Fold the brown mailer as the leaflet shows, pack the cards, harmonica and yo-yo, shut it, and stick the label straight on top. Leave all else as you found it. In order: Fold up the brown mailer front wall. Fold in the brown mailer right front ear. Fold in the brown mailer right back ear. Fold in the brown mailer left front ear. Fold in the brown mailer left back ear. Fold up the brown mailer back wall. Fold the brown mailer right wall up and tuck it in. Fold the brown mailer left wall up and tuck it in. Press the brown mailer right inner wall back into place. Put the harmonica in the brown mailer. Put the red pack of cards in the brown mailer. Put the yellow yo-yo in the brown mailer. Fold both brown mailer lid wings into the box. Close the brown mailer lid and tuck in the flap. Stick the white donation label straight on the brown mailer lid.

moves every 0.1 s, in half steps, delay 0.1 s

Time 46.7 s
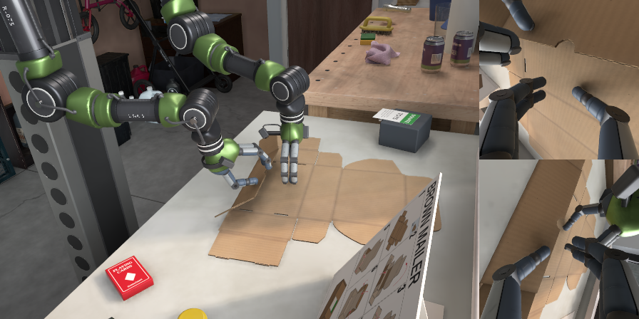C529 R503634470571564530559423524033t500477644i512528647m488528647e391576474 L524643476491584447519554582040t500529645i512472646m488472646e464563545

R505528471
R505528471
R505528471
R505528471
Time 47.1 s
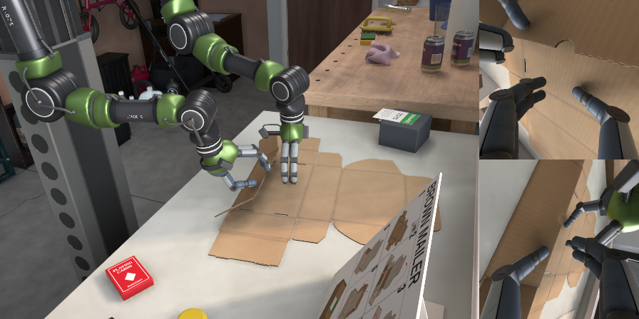C529 R502634468571564530559423524035t500476644i512528647m488528647e391576474 L524643476491584447519554582040t500529645i512472646m488472646e464563545

R505530471 Lt500526502
R505530471
R505528471
R505528471
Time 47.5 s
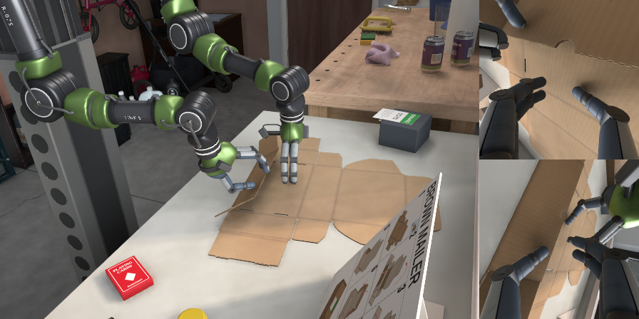C529 R501634466571564530560423524035t500475644i512528647m488528647e391576473 L524643476491584447519554582040t500529645i512472646m488472646e464563545

R505528471
R505528471
R505528471
R505528471
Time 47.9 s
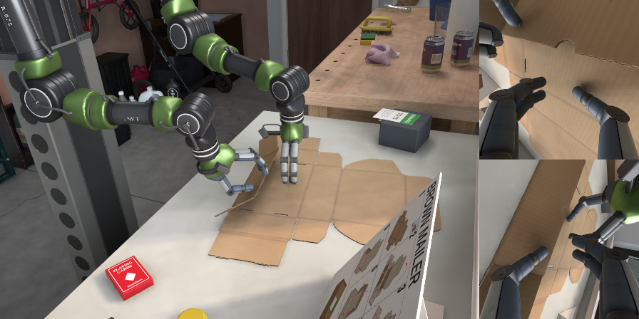C529 R500634464570564530560423524036t500475644i512528647m488528647e390576473 L524642476491584447519554582040t500529645i512472646m488472646e464563545

R505528471
R506528472
R505526474
R490508480 Lt500525502
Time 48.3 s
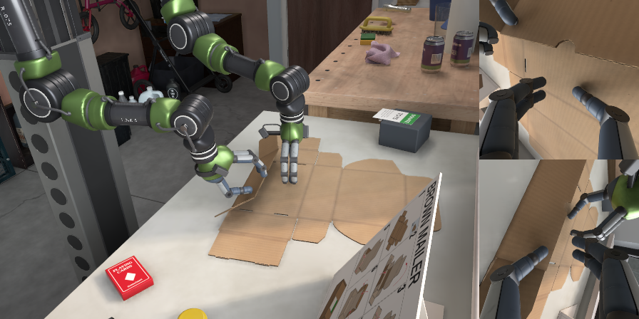C529 R500634462570564530560423524036t500474644i512528647m488528647e390576473 L524642476491584447519554582040t500529645i512472646m488472646e464563545

R470486493
R446476509
R427474523t500479499
R413484525t500496500
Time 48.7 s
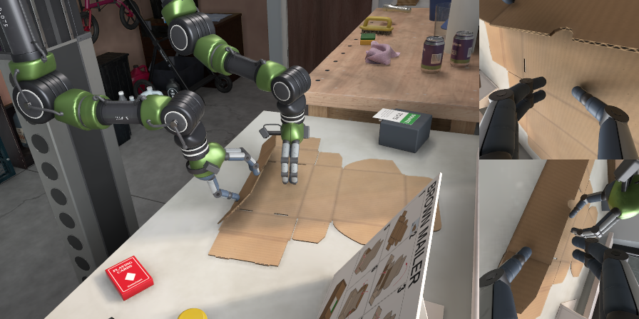C529 R492630461571565529560424524069t500441646i512528647m488528647e382576476 L524643476490585449518552583039t500528645i512472646m488472646e464563545

R407500520t500518501
R419508504502490497500t500527501
R440508490506478492500t500524499
R459504481508468489500t500515499
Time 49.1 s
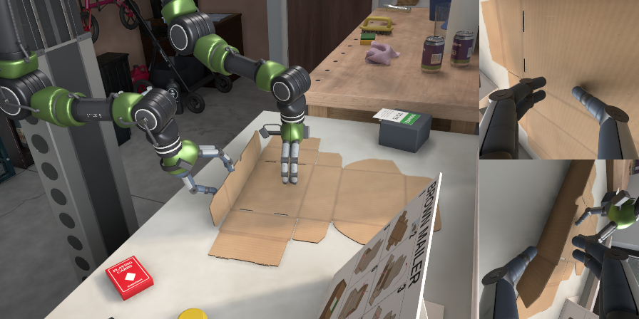C529 R478630463570563533557422526047t500464646i512528647m488528647e369575481 L524643476490585448518553583039t500529645i512472646m488472646e464563545

R469504479508464489500
R476504482508462489500
R485502486508462489500
R490504487508462489500
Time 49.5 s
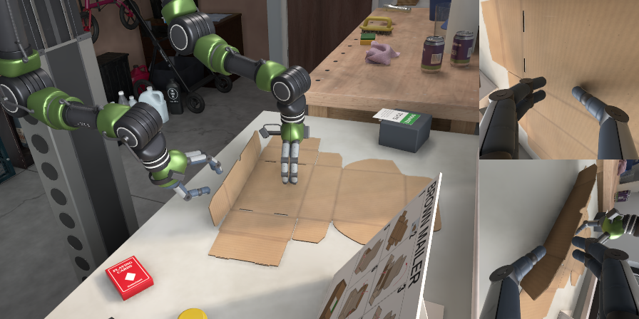C529 R473630460565556551545417533040t500471646i512528647m488528647e372575482 L524643476490585448518553583039t500529645i512472646m488472646e464563545

R494508485507464490500
R492518471507464490500
R490526457507464490500
R492522461506472492500
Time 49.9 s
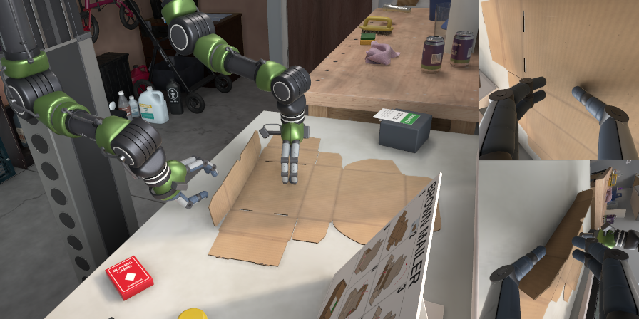C529 R471632457556549567532413537040t500471646i512528647m488528647e379576479 L524643476490585448518553583039t500529645i512472646m488472646e464563545

R495514476
hold
R500502500
hold
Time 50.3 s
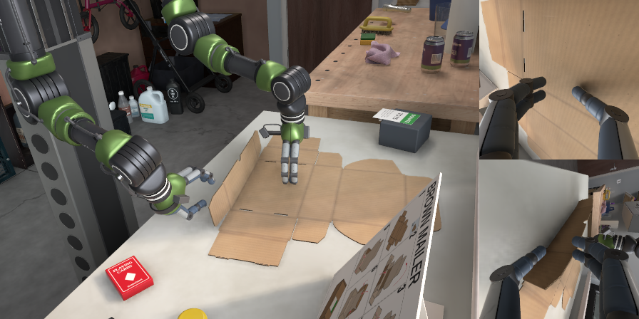C529 R470634454552547572527412538040t500471646i512528647m488528647e383576476 L524643476490585449518552583039t500529645i512472646m488472646e464563545

hold
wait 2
R503500502
hold
hold
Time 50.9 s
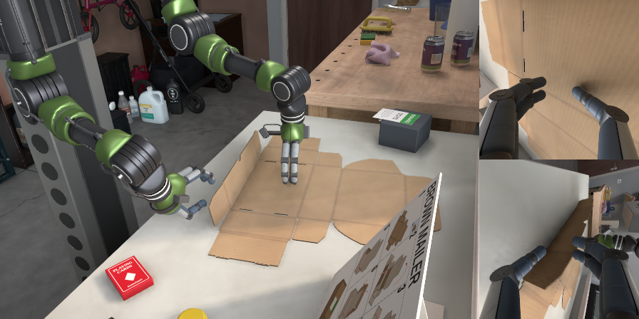C529 R470634454552547571527412538040t500471646i512528647m488528647e383576476 L524643476490585449518552583039t500529645i512472646m488472646e464563545

R502502501
hold
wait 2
R539498472500494500500
R578496446500488500500
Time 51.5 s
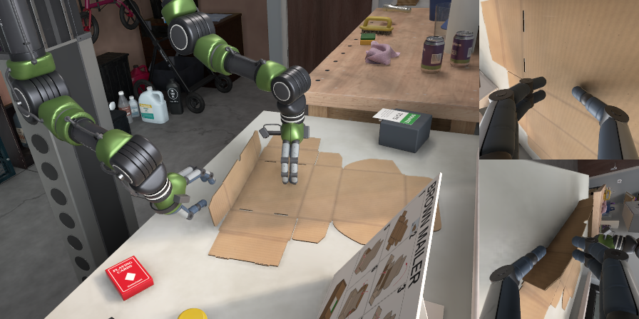C529 R471634453552547572527412538040t500471646i512528647m488528647e384576475 L524643476490585448518553583039t500529645i512472646m488472646e464563545

R606496447502484501500
R606500473500484503500
R595502507500486503500 Lt500526502
R583502530499488502500
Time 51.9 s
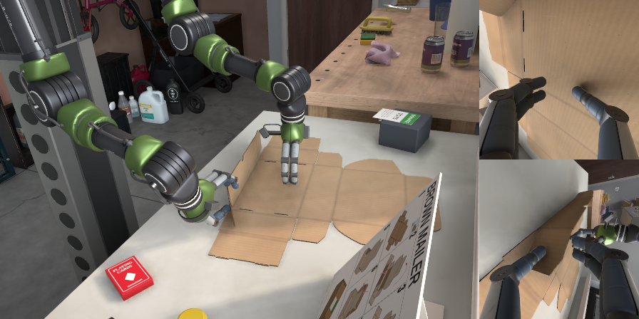C529 R489634447544547577524412540040t500471646i512528647m488528647e401573462 L524643476490585449518552583039t500529645i512472646m488472646e464563545

R566500552499488502500
R550500566499488502500t500500499
R530498576500488503500
R508498582502488501500
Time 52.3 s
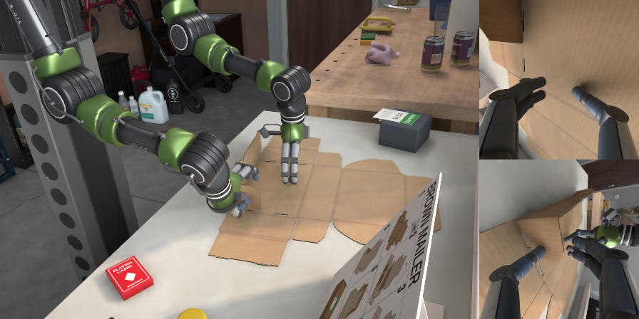C529 R498634457538547580522412542040t500471645i512528647m488528647e408572461 L524643476490585449518552583039t500529645i512472646m488472646e464563545

R483498582502488501500
R461498578500488500500
R461500558
R471502535t500500501
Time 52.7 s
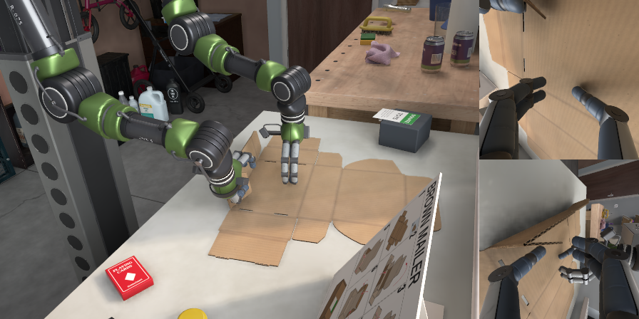C529 R493633470532548582520412544040t500471645i512528647m488528647e403574467 L524643476490585449518552583039t500529645i512472646m488472646e464563545

R486506515502498501500
R496508505
R502510501
R503508500
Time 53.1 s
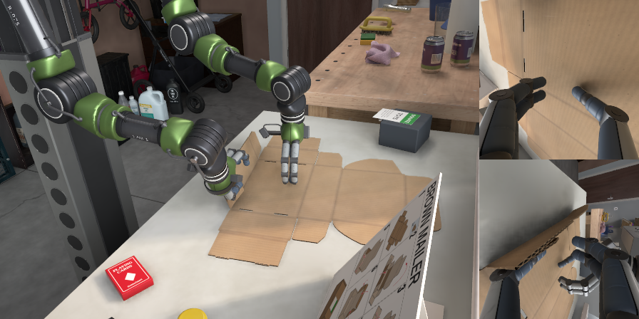C529 R492635471531547582520412543039t500471646i512528647m488528647e401574467 L524643476490585449518552583039t500528645i512472646m488472646e464563545

R503508500
R503508500
R504510501
R508508496
